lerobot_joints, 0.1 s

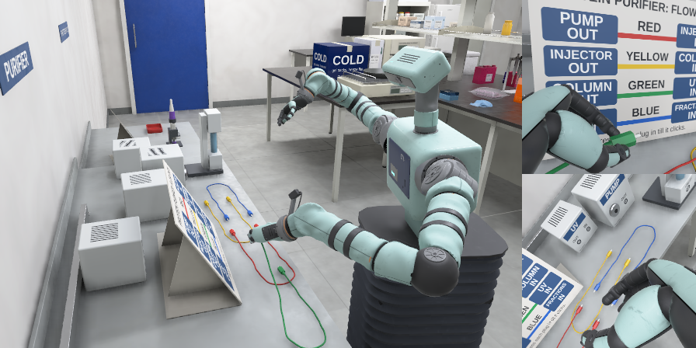R joints 21 93 18 127 -103 80 -76, 430 -261 1189, 33 86 -40, 60 -51 -62, 22, tips 13 14 105, 13 61 105, 5 37 63. L joints 46 73 -40 118 -137 47 -91, 533 186 995, 16 -77 -62, -94 -31 13, 3, tips 13 -27 104, 13 -49 105, 5 -38 54. Torso joints 243. Base. Camera 555 1143 1582, -3 -92 -39, -100 3 1
{"right_j1.pos": 21.4, "right_j2.pos": 93.1, "right_j3.pos": 18.3, "right_j4.pos": 126.6, "right_j5.pos": -102.8, "right_j6.pos": 80.2, "right_j7.pos": -75.9, "right_grip.pos": 27, "right_thumb_x.pos": 13.0, "right_thumb_y.pos": 14.3, "right_thumb_z.pos": 104.6, "right_index_x.pos": 13.2, "right_index_y.pos": 60.8, "right_index_z.pos": 105.3, "right_middle_x.pos": 4.9, "right_middle_y.pos": 36.7, "right_middle_z.pos": 62.6, "left_j1.pos": 45.5, "left_j2.pos": 73.4, "left_j3.pos": -40.5, "left_j4.pos": 117.7, "left_j5.pos": -137.1, "left_j6.pos": 46.9, "left_j7.pos": -91.3, "left_grip.pos": 4, "left_thumb_x.pos": 12.9, "left_thumb_y.pos": -27.2, "left_thumb_z.pos": 104.2, "left_index_x.pos": 13.3, "left_index_y.pos": -48.7, "left_index_z.pos": 105.0, "left_middle_x.pos": 5.4, "left_middle_y.pos": -37.8, "left_middle_z.pos": 54.3, "t1.pos": 243.3, "forward.pos": 0.0, "left.pos": 0.0, "turn_left.pos": 0.0}

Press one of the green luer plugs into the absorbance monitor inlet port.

{"right_j1.pos": 27.0, "right_j2.pos": 94.8, "right_j3.pos": 8.2, "right_j4.pos": 127.0, "right_j5.pos": -101.7, "right_j6.pos": 77.8, "right_j7.pos": -66.9, "right_grip.pos": 16, "right_thumb_x.pos": 13.0, "right_thumb_y.pos": 18.2, "right_thumb_z.pos": 104.1, "right_index_x.pos": 13.7, "right_index_y.pos": 54.4, "right_index_z.pos": 104.3, "right_middle_x.pos": 4.8, "right_middle_y.pos": 36.8, "right_middle_z.pos": 62.6, "left_j1.pos": 48.9, "left_j2.pos": 74.6, "left_j3.pos": -39.4, "left_j4.pos": 119.4, "left_j5.pos": -134.4, "left_j6.pos": 49.9, "left_j7.pos": -91.3, "left_grip.pos": 0, "left_thumb_x.pos": 13.5, "left_thumb_y.pos": -32.4, "left_thumb_z.pos": 102.2, "left_index_x.pos": 14.5, "left_index_y.pos": -43.4, "left_index_z.pos": 103.3, "left_middle_x.pos": 5.3, "left_middle_y.pos": -37.3, "left_middle_z.pos": 54.9, "t1.pos": 243.3, "forward.pos": 0.0, "left.pos": 0.0, "turn_left.pos": 0.0}
